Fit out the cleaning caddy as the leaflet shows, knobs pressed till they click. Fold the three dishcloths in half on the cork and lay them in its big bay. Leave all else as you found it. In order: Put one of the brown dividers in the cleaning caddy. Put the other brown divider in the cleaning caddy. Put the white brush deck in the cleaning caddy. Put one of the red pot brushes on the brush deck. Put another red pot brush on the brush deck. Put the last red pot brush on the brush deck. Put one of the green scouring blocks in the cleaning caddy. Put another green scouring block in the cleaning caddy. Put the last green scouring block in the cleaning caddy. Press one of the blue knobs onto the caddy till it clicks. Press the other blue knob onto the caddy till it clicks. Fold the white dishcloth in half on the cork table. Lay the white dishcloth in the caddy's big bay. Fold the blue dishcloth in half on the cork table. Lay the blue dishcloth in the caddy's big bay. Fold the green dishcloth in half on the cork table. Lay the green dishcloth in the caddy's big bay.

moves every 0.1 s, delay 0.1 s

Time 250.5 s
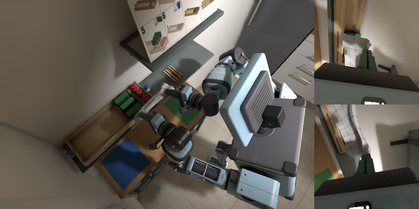C563 R500680356421533551476406524002e580671393 L472679328427533559476406524003e515737284

B511533500
B512535501
B513537501
B513538500
B513538500
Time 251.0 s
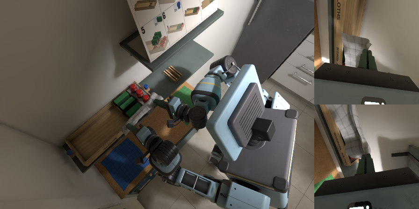C563 R486680341421533551476406524002e566671378 L458679313427533559476406524003e501737269

B513537500
B513537500
B513536500
B512534500
B511532500
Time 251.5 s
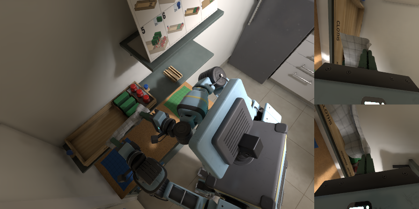C563 R471680326421533551476406524002e551671363 L443679298427533559476406524003e486737255

B510529501
B509525501
B508522500
B507519500
L501500501 B505514500
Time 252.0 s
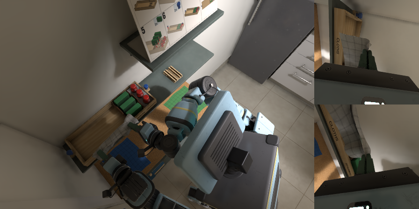C563 R460680315421533551476406524002e541671353 L432679287427533559476406524003e476737244

B503510500
B502505500
hold
hold
hold
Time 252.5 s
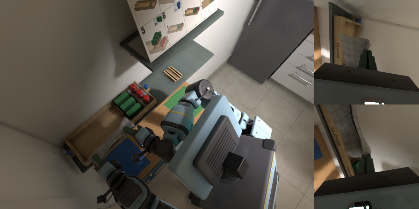C563 R458680313421533551476406524002e539671351 L429679284427533559476406524003e474737242

hold
hold
hold
hold
hold
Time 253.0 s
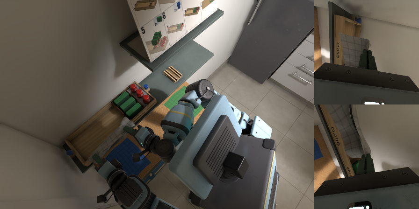C563 R458680313421533551476406524002e539671351 L430679284427533559476406524003e474737242

hold
hold
hold
hold
hold
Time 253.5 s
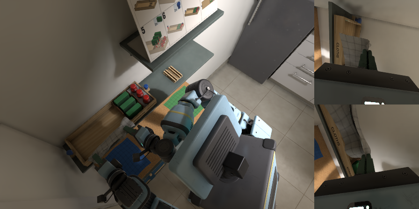C563 R458680313421533551476406524002e539671351 L430679284427533559476406524003e474737242

hold
R485500512499500499500 L485500512499500499500
R470500524497500497500 L469501524497500497500
R462502531496500496500 L462502530496500496500
R463502530497500497500 L463501530497500497500
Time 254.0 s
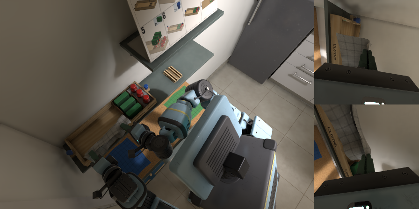C563 R450680319422537550473408527002e538674352 L421680291428538558473407527003e473732243

R464500528497499498500 L464500529497500498500
R466501526497499497500 L466501528497501498500e502474511
R472506524496500496500 L472506525496500496500e503475510
R479512520496500496500 L479511521495500496500
R483514517496499496500 L483513519495500496500
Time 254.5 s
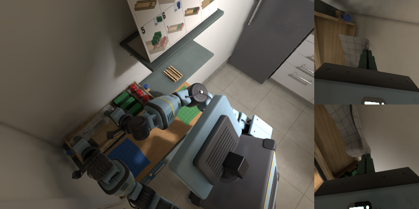C563 R432682334425546547467412533002e533679350 L403682305431547555467412533003e474720247

R484515515495499496500 L485514517496500496500
R490514510496500497500 L490514511497500496500
R496514504497500497500 L496515504497500497500
R499514500497500497500 L500515501497500498500
R500513500 L500513500497500498500
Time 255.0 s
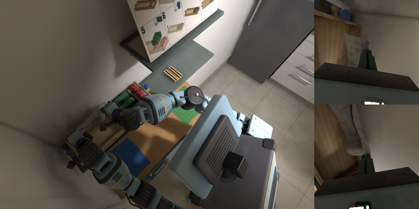C563 R426690339428554543461417539002e531684350 L398689311434555552461417539003e475716249

R500509501499500499500 L500508501
R500503501499500499500
L500500500
hold
hold
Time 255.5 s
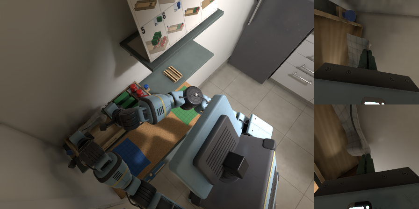C563 R426693339429556542459418541002e530685350 L398692311435557550460418541003e475717249

hold
hold
hold
R500499500
hold
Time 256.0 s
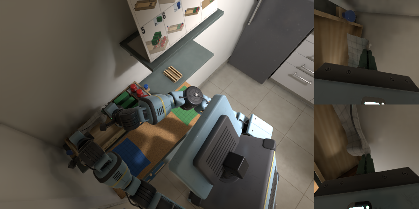C563 R426693339429556542459418541002e530684350 L398692311435557550460418541003e475717249

hold
hold
hold
hold
hold
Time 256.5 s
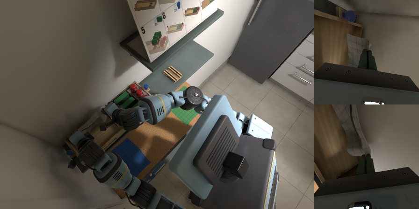C563 R426692339429556542459418541002e530684350 L398692311435557550460418541003e475717249

hold
hold
R498503503500500499500 L497502503499500499500
R495505506499500499500 L495504506499500498500
R493506507498500498500 L494505507498500498500
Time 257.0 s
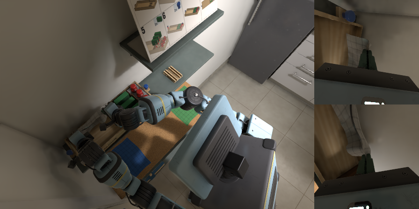C563 R426693340429557542459419541002e530685350 L397693312436558550459419541003e475714250

R494506506498500498500 L494506506498500498500
R499508501497500497500 L499509501497500497500
R504512496496500496500 L504512496496501495500
R507514493495500495500 L506514493495500495500
R507514493495500495500 L507514492495500495500
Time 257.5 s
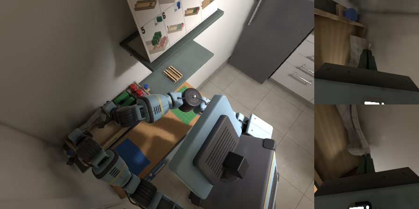C563 R425698341433563539454423545002e529687349 L396697312440564547454424546003e476713250

R507513493495500496500 L507514493495500495500
R508512492496500496500 L508512492496500496500
R508512492496500496500 L508512492496500496500
R508512492496500496500 L508513492496500496500
R508513492496500496500 L508512492496500496500
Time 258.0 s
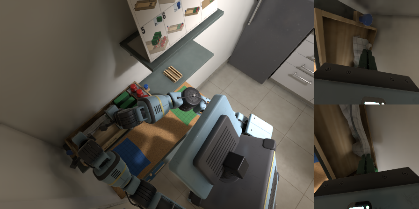C563 R429705336438571533449431551002e529689352 L401705308445572541449431551003e475717249

R508512492496500496500 L508513491496500496500
R508511492496500496500 L508511491496500496500
R508510492496501496500 L508510492496500496500
R508510492497500496500 L508510492496500496500
R508511492497500497500 L508510492496500497500
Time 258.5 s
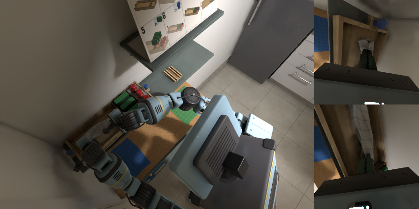C563 R434711332443577528444439556002e529691353 L405711304450579536444439556003e474722248

R508511492497500497500 L507510492497500497500
R507509493497500497500 L507510493497500497500
R504505495498500498500 L504506495498500497500
hold
hold
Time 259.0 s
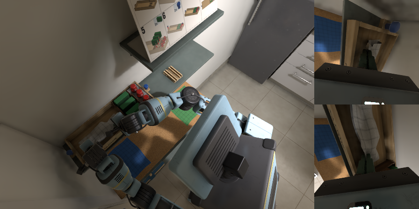C563 R437715329447581525442444559002e529692354 L408715300454583532441444559003e474724247

hold
hold
hold
R495488505502500502500 L496488505502500503500
R490476510505500505500 L491475510505500506500
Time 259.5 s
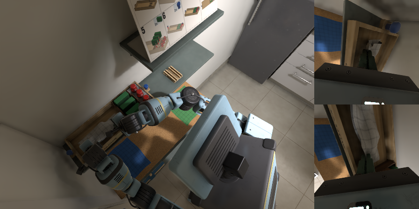C563 R436713330446580526442442558002e529692354 L407713301453582533442443558003e474723247

R489470512506500507500 L489469512507500508500
R489471512506500507500 L489471512507500508500
R489474511506500506500 L489475511506500507500
R489479510506500506500 L489478510506500506500
R490480510506500506500 L490480510506500505500
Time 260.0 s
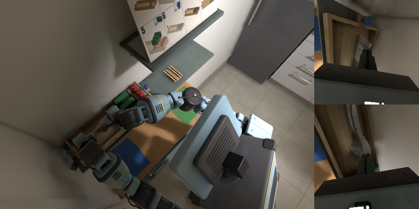C563 R430699335437570534450430551002e529686350 L401699307443571542450430551003e475714249

R491480510506500506500 L491480510506500505500
R491480510506500506500 L491480510506500506500
R491481510506500505500 L491481509505500506500
R490487509505500504500 L491487510504500505500
R490494509504500504500 L490494510504500504500
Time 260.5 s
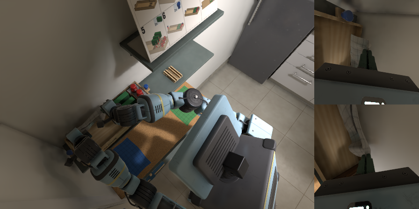C563 R425689341431560540457421543002e529683346 L396689312437561548457421544003e476707250

R490498511503500504500 L489498510504500503500
R490499511503500503500 L490498509504500503500
R494499506502500502500 L495498506
hold
L500500500500500501500
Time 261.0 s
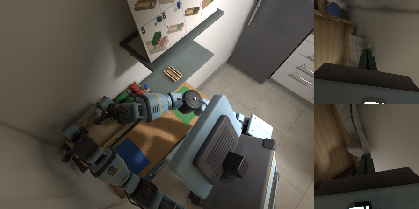C563 R421689345428555543460417540002e529684345 L393688316435556551461417540003e477704250

hold
hold
hold
hold
hold
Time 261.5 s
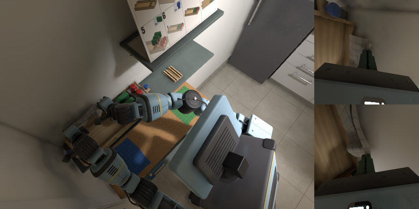C563 R421689344428555543460417540002e529684345 L393688316434555551461417540003e477705250

hold
hold
hold
hold
hold
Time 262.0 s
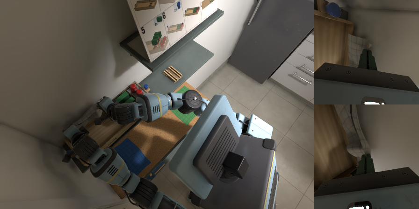C563 R421689344428555543460417540002e529684345 L393688316434555551461417540003e477705250

hold
hold
hold
R500501500 L500501500
R501508499499500499500 L501508499499500498500
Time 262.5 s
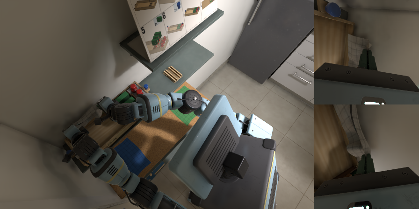C563 R421689344428555543460417540002e529684346 L393688316434555551461417540003e477705250

R503516498498500498500 L502516497498500497500
R505515496497500497500 L504515495497500497500
R507510494497500497500 L506511493497500496500
R508506492497500497500 L508506492497500496500
R509507491496500496500 L508507491496500497500
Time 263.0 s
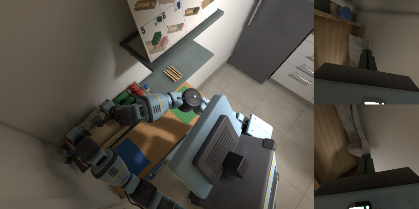C563 R424695342431560540456421544002e529686349 L395695313438562548456422544003e476710250

R509508490495500495500 L509508490496500496500
R510509489495500495500 L510509489495500495500
R511509488495500495500 L511509489495500495500e501508501
R512510489495500495500 L512510489495500495500
R512511489495500495500 L512512489495500495500
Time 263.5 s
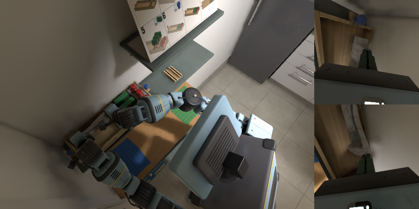C563 R430700336437570534450430551002e530686350 L401699307444571543450430550003e475714249

R511513489495500495500 L511513488495500495500
R510514488495500495500 L511514489495500495500
R510514489495500495500 L510514489495500495500
R510514490496500496500 L509514490495500496500
R509514491496500496500 L509514491496500496500
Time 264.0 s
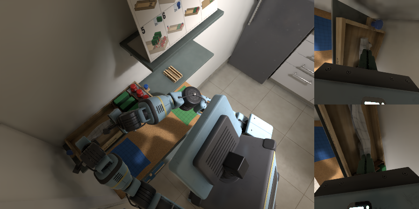C563 R436707330443577528444439556002e529689352 L407707301450579536444439556003e474720248

R508514492496500496500 L509514491496500496500
R508513492497500497500 L508513492497500497500
R505508495 L505508495498500498500
R502503498499500499500
R500500500 L500500500
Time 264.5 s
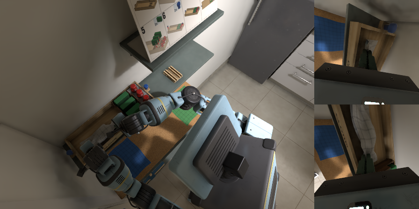C563 R439712327447581524442444559002e529691354 L410712298453582532442444558003e474725247

hold
R500500500500500500514 L500500500500500500513
L500500500
hold
hold
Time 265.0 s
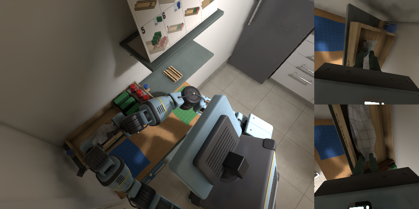C563 R439712327447581524442444559016e529691354 L410712298453582532441444558016e474725247

hold
hold
hold
hold
hold
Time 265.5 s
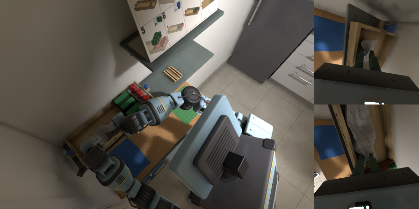C563 R439712327447581524442444559016e529691354 L410712298453582532441444558016e474725247

hold
hold
hold
hold
R502494497502500502500 L502494498501500501500
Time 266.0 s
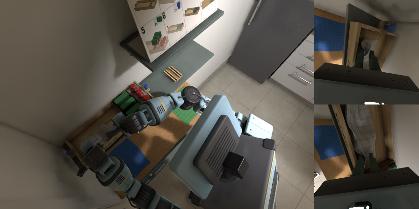C563 R439712327447581524442444559016e529691354 L410712298453582532441444558016e474725247

R504489495503500503500 L504489496502501502500
R505486494504500503500 L505486494503501503500
R505486495504500504514 L505487494504500504514
R506483494506500506500 L505484493506500506500
R507479494508500508500 L506480492508500508500
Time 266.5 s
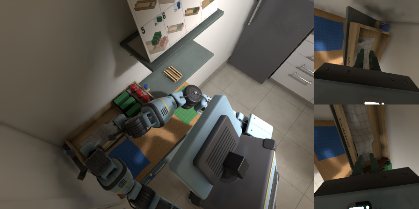C563 R441705324441575530446435554030e531686354 L413705296448576538446436555029e474727245

R508476493510500510500 L506476491510500509500
R508478494510500509500 L506478492509500509500
R505487497506500506500 L504487495506500506500
R501496499
hold
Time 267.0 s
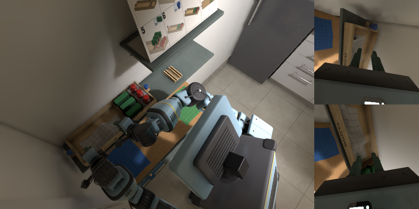C563 R445696322432562539455423545030e533682354 L415696292439564547455423546030e473730243

hold
R511506490505500505534 L509506490505498506534
R521512481511500510500 L519512480510497512500
R525514477513500512500 L523515475512496514500e512557488
R524516478512501511500 L522516476511496513500
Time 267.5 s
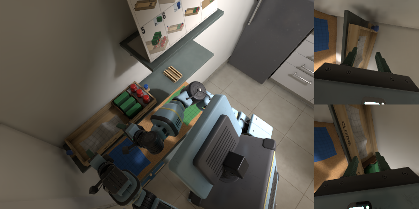C563 R451700315425548546465413535064e534681355 L421700286430549551465413535064e476747240

R516528485505501505500 L515528484504497506500
R506540492498500498500 L507540492497498499500
R501547497494500494500 L502547496494499495500
R501547497494500494500 L501548496493499494500e514526490
R503546496494500494500 L502546495493498495500
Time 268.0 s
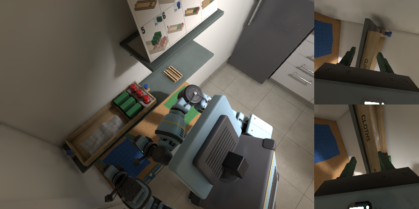C563 R456721311426550546464414536064e530689355 L426721281428550548464414536064e483765233

R503546495494500494500 L503546495493498495500
R502546496494500494500 L503546495493498495500
R502547496494500494500 L502546495493499494500
R500547497492500492500 L499547497492500492500e512515492
R497547498489500490500 L496548498490500490500e509510496
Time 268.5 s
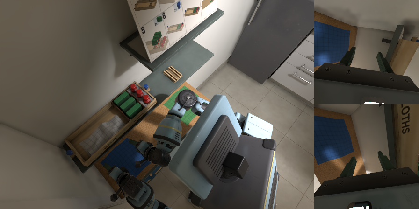C563 R457746308433563539454424546064e527703356 L427746278433563538454424546064e491776226

R495548500488500488500 L496548499488500489500
R495548500488500488500 L496548499488500488500
R496548499488500489500 L496547499489500488500
R496547498489500489500 L496547499489500488500
R496547499489499489500 L497547499488500489500
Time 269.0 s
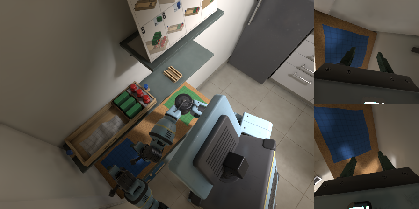C563 R455772308449583523441447560064e526719358 L424772278449583523440447560064e492778225

R496545499488499489500 L497545499488500489500e501499505
R496539501488500488500 L496539501488500488500
R495532502488500488500 L495532503488500488500
R495529503487500489500 L494528503488500489500
R495528503487500489500 L495527503488500488500
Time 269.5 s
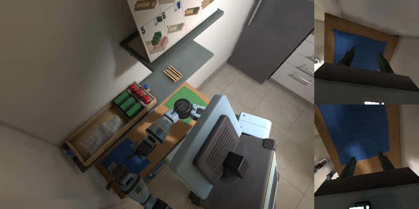C563 R452792308469595503432476569064e527732357 L422792278468595502432476569064e490774229

R494527503488500488500 L495527504488500488500
R495525502489500489500 L495525504489500489500
R497516501493500494500 L497516502494500493500
L499505501498500498500
R500499500500500500500
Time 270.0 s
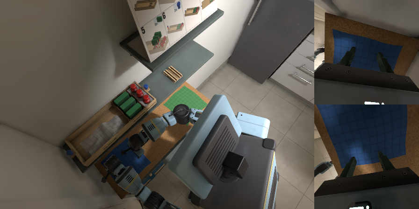C563 R450802309483598487430497571064e526739353 L420802279484598487429497571064e485766237

hold
hold
R498509504499500499500 L497509501500500499500
R497517507 L494517502499500498500
R496521508499500498500 L493520504498501498500
